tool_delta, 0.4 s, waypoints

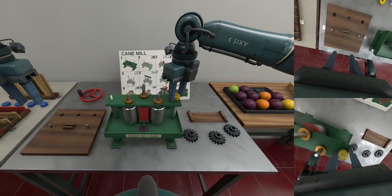R 105 243 331, 0 100 0, 83 0 57, 37. L -363 221 275, 1 100 0, 100 -1 -1, 41. Base. Head 0 38. Camera 433, 0 61 79, 100 0 0

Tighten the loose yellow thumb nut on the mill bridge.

R500500500500500501485 L500500500 B500500500 E500500
